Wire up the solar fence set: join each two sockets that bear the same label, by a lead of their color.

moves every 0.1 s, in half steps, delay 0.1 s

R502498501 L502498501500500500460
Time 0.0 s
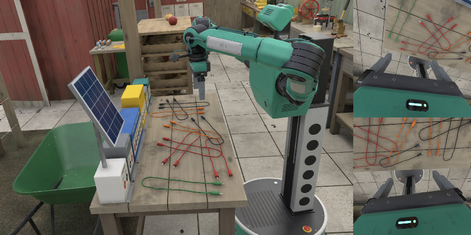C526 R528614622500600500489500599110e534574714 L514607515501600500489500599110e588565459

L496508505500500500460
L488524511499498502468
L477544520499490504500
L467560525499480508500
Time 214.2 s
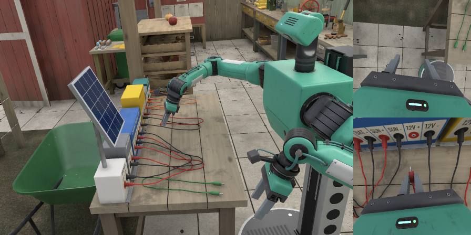C526 R468674588458591497493500600013e546625666 L543649403458591506514500599066e646632366

R438532509500514500500e467514472
R444518503499506502500e472510476
R462506500e480502483
R479500501e489502490
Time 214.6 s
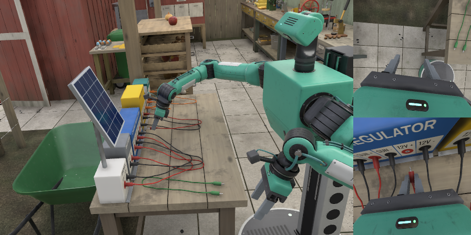C526 R455680590458591501503500600013e539627660 L543649403458591506514500599066e646632366

R491496501
hold
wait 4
R503498499
hold
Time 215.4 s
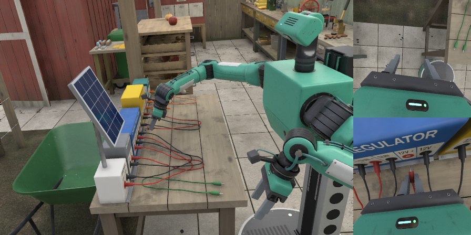C526 R453680590458591501502500600013e538627659 L543649403458591506514500599066e646632366

hold
hold
R496498501
R485498501
R479498501502500501500
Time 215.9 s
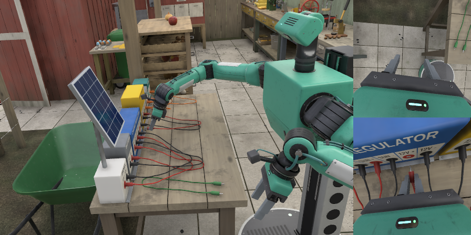C526 R452680589458591501502500600013e538627659 L543649403458591506514500599066e646632366

R477498501
R477498501
R480498502
R485498501
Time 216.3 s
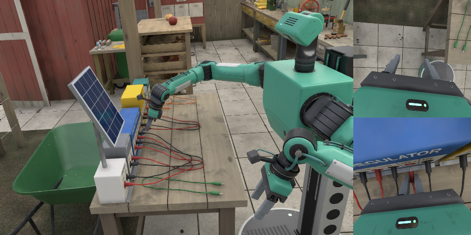C526 R448680589458591501502499600013e535628656 L543649403458591506514500599066e646632366

R485498499
R485498501
R483498501
R482498503
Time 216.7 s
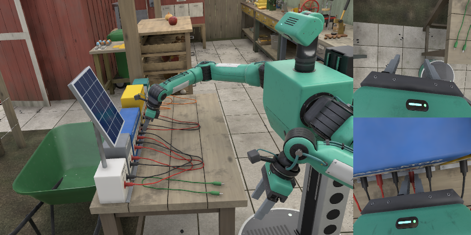C526 R444680590458591502503499600013e533628654 L543649403458591506514500599066e646632366

R479498501
R480498502
hold
hold
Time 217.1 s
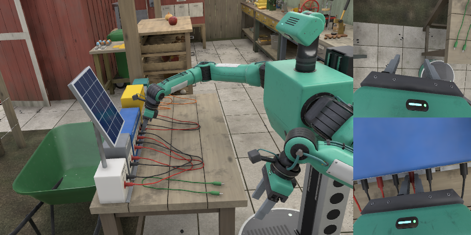C526 R443679590460591502502499600013e532628653 L543649403458591506514500599066e646632366

R496500501
R506500502
R508500501499500504500
hold
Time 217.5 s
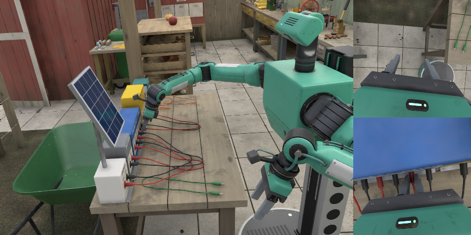C526 R443679590458591502503499600013e533628653 L543649403458591506514500599066e646632366

hold
R504496501500500500500
hold
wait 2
R504496501500500500517
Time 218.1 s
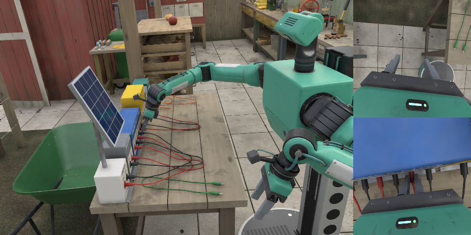C526 R443679590457590501503500600013e533628654 L543649403458591506514500599066e646632366

hold
hold
hold
R502500501
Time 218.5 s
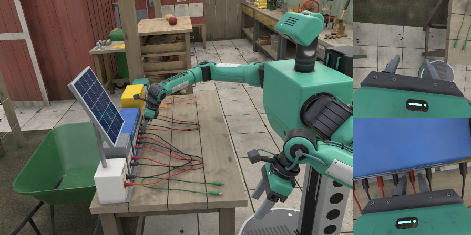C526 R443679590457590501503500600030e533628654 L543649403458591506514500599066e646632366

R512488496
R527472490
R540464467498494499500
R550470438498488499536
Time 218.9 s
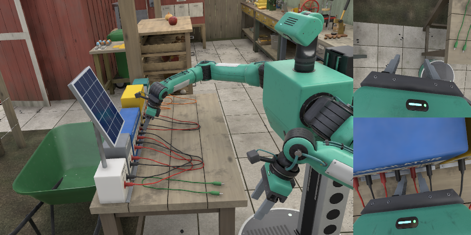C526 R446676588457590501502500600030e534627655 L543649403458591506514500599066e646632366

R550480424500476500500
R543490426500466500500
R536496436501462498500e490498491
R531500445501460498500e490496491
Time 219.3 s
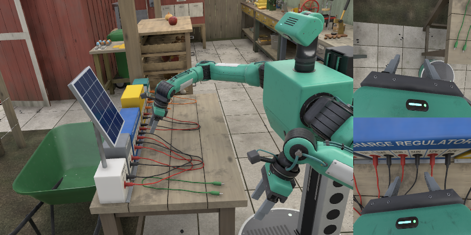C526 R456672572458591493483500599066e532627653 L543649403458591506514500599066e646632366

R530498449500460500500e494498494
R529498451500460500500
R529498451498460499500
R528500452498460499500
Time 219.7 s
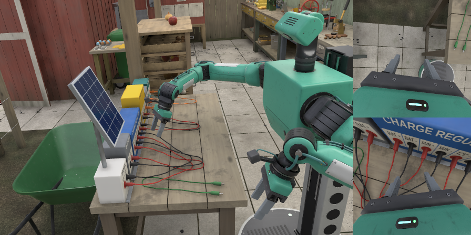C526 R462672561462591481455499589066e530626651 L543649403458591506514500599066e646632366

R529498451500460500500
R529498451500460500500
R529498451500460500500
R531500451500460500500
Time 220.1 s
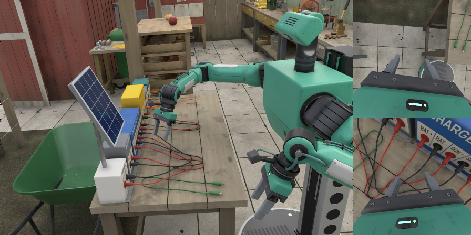C526 R468672550470591471431500572066e528627649 L543649403458591506514500599066e646632366

R530500453500462500500
R530498453498462499500e483496480
R530498453498460499500e482496477
R530498453500460500500e482506473
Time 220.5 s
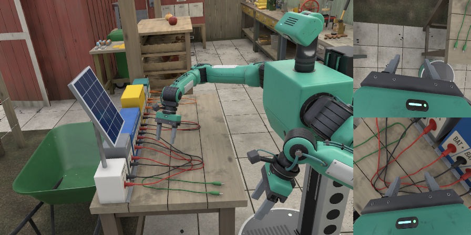C526 R473672541478591464415500552066e525628645 L543649403458591506514500599066e646632366

R530498453500460500500e480508470
R531498456500460500500
R531498456500460500500
R532496454500462500500
